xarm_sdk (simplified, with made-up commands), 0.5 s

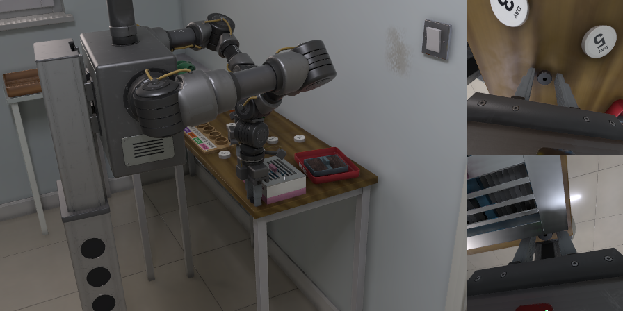R 351 -39 794, 0 0 -100, 8 -100 0, 37. L 423 203 795, 0 0 -100, 99 -14 0, 36. Base. Camera -133 -1324 1592, 29 86 -43, 94 -34 -5
right.set_servo_cartesian([350.7, -38.8, 794.1, -179.9, 0.1, 4.8])
right.set_gripper_position(283)
left.set_servo_cartesian([422.9, 203.0, 794.6, -179.9, 0.2, 82.1])
left.set_gripper_position(279)
base.move(0.0, 0.0, 0.0)

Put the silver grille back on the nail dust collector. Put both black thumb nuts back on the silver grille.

right.set_servo_cartesian([350.7, -38.9, 795.3, -179.9, 0.1, 4.8])
right.set_gripper_position(159)
left.set_servo_cartesian([423.1, 203.0, 795.5, -179.9, 0.2, 82.1])
left.set_gripper_position(163)
base.move(0.1, 0.0, 0.0)
